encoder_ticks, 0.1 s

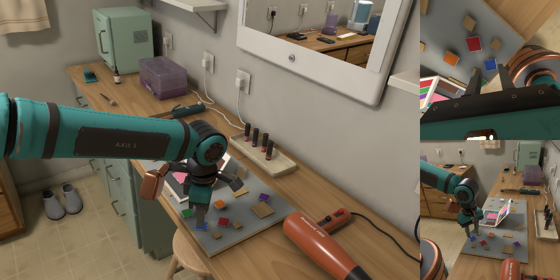R joints -11 -1 113 0 68 -139, 613 105 51, 0 0 -100, -50 -87 0, 35. Base. Camera 393 -462 663, 32 78 -53, 93 -37 3
1926,2034,3330,2050,2824,462,35,0,0,2048

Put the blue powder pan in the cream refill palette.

1928,2036,3337,2047,2816,460,35,0,0,2048
